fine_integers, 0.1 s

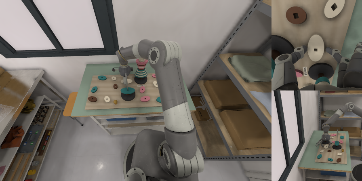R 591 376 32, 0 0 -100, 98 21 0, 62, tips 0 -44 176, 30 124 157, 0 41 178, -30 125 157. Base. Camera 10 171 768, 55 11 -83, 19 -98 0
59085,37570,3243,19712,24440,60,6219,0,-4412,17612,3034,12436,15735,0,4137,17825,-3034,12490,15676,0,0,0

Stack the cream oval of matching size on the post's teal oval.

58992,37563,2827,19710,24448,60,5190,0,-3812,17512,3034,12136,16035,0,3237,17725,-3034,11990,16076,-1,0,1
